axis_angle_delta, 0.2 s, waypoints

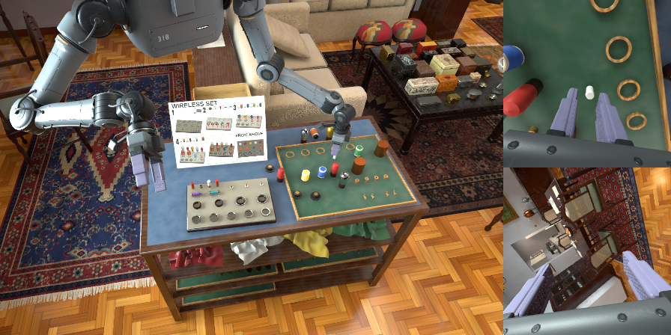R 525 -291 1356, 85 -22 -47, -37 38 -85, 94. L 353 536 899, 0 0 -100, -63 77 0, 28. Base. Camera 1114 -352 2030, -57 34 -75, 50 86 0

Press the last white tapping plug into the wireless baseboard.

right position: 0.0 0.0 0.0
left position: 0.1 0.6 -1.0; rotation: 0.00 0.00 1.00 0.5
base: 0.0 0.0 0.0
